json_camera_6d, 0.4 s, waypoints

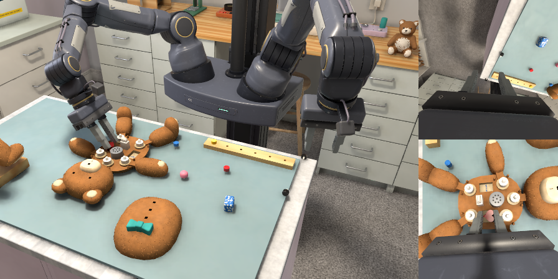R -277 6 1015, 46 83 32, -42 51 -75, 23. L 238 12 769, 4 66 75, -99 -8 13, 46. Base. Camera 625, 0 -83 -56
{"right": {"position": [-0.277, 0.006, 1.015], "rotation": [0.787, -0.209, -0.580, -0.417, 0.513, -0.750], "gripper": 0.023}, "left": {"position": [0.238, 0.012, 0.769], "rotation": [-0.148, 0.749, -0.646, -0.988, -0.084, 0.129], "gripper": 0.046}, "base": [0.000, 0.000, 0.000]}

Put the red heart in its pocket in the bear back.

{"right": {"position": [-0.277, 0.007, 1.015], "rotation": [0.787, -0.209, -0.580, -0.416, 0.514, -0.750], "gripper": 0.038}, "left": {"position": [0.163, 0.045, 0.790], "rotation": [-0.147, 0.782, -0.606, -0.988, -0.088, 0.126], "gripper": 0.034}, "base": [0.000, 0.000, 0.000]}
